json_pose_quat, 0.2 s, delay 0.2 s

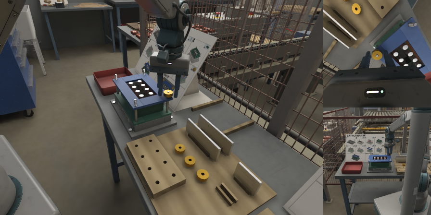R 567 -86 118, 0 0 -100, -50 87 0, 39. Base. Camera 143 -404 427, 64 51 -57, 64 -76 3
{"arm": {"position": [0.567, -0.086, 0.118], "rotation": [0.002, 0.257, -0.966, 0.002], "gripper": 0.039}, "base": [0.000, 0.000, 0.000]}

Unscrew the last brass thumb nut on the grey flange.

{"arm": {"rotation": [0.002, -0.234, -0.972, 0.000]}}
